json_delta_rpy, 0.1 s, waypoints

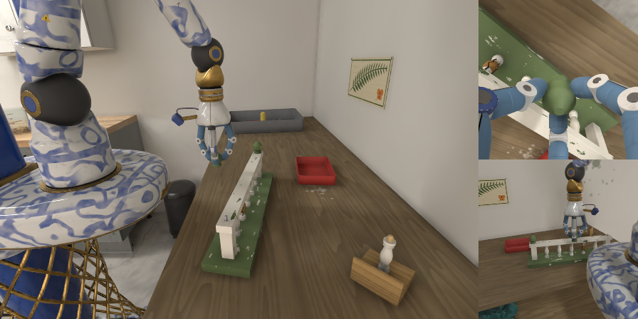R 348 118 159, -1 0 -100, -2 100 0, 24, tips 0 -19 146, 18 10 145, -17 10 146. Base. Camera 448 -472 391, -6 92 -38, 100 4 -6

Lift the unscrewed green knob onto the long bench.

{"arm": {"position": {"x": -10.8, "y": 54.6, "z": -18.0}, "rotation": {"roll": 0.4, "pitch": -0.3, "yaw": -13.5}, "grip": 0.07, "thumb": {"thumb_x": 0.0, "thumb_y": 10.9, "thumb_z": -4.8}, "index": {"index_x": -14.2, "index_y": -7.3, "index_z": -7.2}, "middle": {"middle_x": 14.4, "middle_y": -8.2, "middle_z": -7.8}}, "base": {"forward": -0.1, "left": 0.0, "turn_left": 0.0}}
